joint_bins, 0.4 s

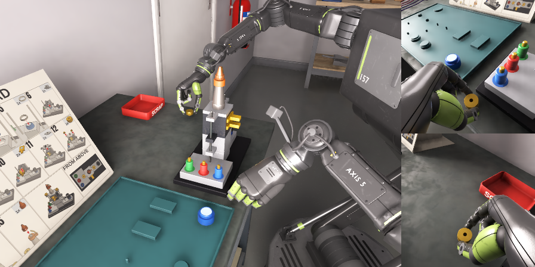R joints 97 69 -120 96 -79 22 -152, 527 -305 27, 0 47 -88, 100 0 -1, 10, tips 15 29 124, 15 64 125, 7 45 63, -10 42 56, -22 41 51. L joints 42 41 -62 127 15 -87 108, 461 108 17, 24 -41 -88, -86 -51 0, 10, tips 16 -30 124, 16 -65 125, 7 -45 62, -10 -43 56, -22 -42 51. Torso joints 325. Base. Camera 632 605 507, -13 -84 -53, -99 15 1

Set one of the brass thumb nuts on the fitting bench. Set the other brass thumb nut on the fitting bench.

122 126 130 125 134 125 119 31 127 116 130 126 141 131 128 128 128 128 128 128 128 128 128 128 127 128 127 127 128 128 55 127 141 130 128 115 130 128 129 130 128 129 130 128 129 129 128 128 128 128
